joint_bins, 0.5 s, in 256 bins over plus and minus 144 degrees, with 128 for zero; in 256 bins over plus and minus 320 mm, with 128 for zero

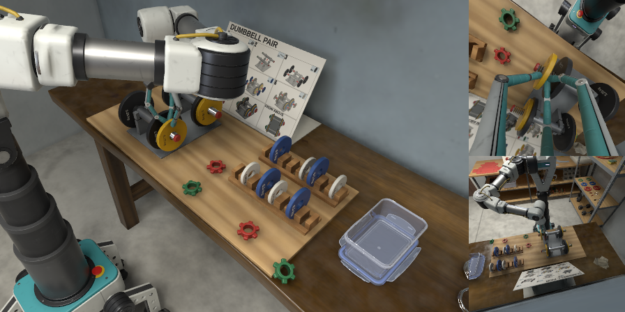R joints 80 43 -93 110 -101 83 156, 427 -105 141, 0 0 -100, -3 100 0, 8, tips 0 -19 199, 3 5 199, -6 4 197. Torso joints 405. Base. Camera -70 -881 797, 53 53 -66, 71 -71 0

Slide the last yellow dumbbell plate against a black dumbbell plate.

129 126 129 128 130 130 131 72 128 120 128 138 133 128 119 133 129 128 128 128 128
